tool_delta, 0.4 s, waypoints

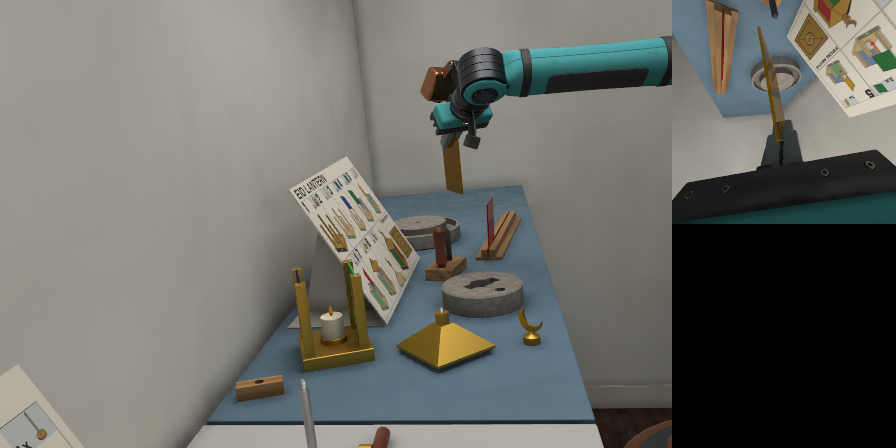R 221 159 1415, -21 58 79, -97 1 -26, 2. Camera 445, -3 21 98, 99 13 0

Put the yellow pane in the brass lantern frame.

R567637408453500467498
